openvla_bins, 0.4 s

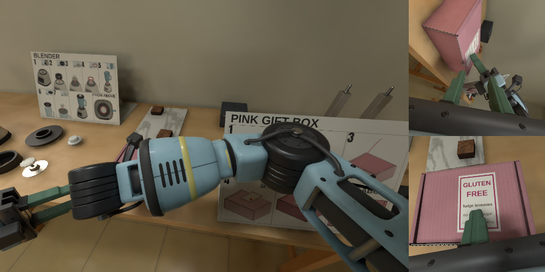R -162 105 452, 0 12 99, 100 0 0, 0. L -287 132 353, 76 -23 61, 20 -81 -55, 40. Base. Head 0 43. Camera 477, 0 -73 -68

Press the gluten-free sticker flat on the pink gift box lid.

128 128 126 128 128 129 93 128 128 128 128 128 128 92 128 128 128 128 128
